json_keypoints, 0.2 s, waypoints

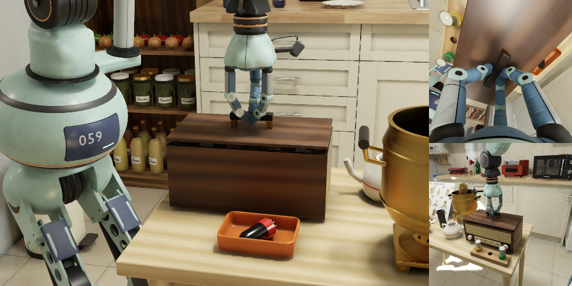R 461 71 891, 1 -2 -100, 52 -85 2, 6, tips 0 -23 145, 4 2 146, -5 2 146. Base. Camera 1137 -675 1209, -67 65 -35, 70 71 -3
{"arm": {"points": [460.0, 73.6, 1010.9, 454.0, 82.4, 890.6, 467.7, 59.9, 891.2], "thumb": [0.0, -23.2, 145.0], "index": [4.5, 2.1, 146.0], "middle": [-4.8, 2.2, 146.0]}, "base": [0.0, 0.0, 0.000]}

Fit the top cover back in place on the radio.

{"arm": {"points": [460.5, 74.8, 1003.9, 445.5, 97.8, 883.2, 476.8, 46.4, 884.5], "thumb": [0.0, 7.8, 126.4], "index": [-33.7, -19.0, 103.8], "middle": [33.3, -18.8, 103.8]}, "base": [-0.1, 0.2, 0.000]}
